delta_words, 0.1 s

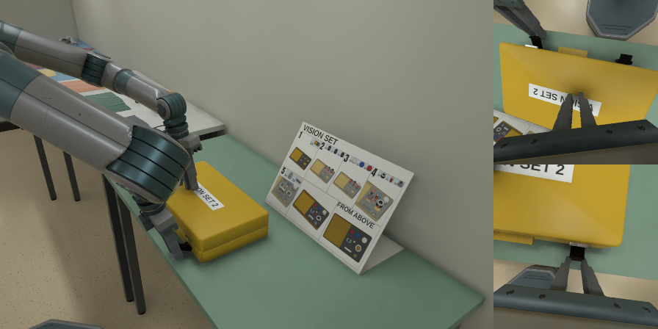R -195 718 840, 21 97 14, 56 0 -83, 26. L -172 640 1059, 19 98 -12, -78 22 58, 15. Base. Camera 743, 0 47 88, 100 -1 0

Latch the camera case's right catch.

R right 1 up 1 close 3 L down 5 near 1 tipaway 0 close 1 B500500500
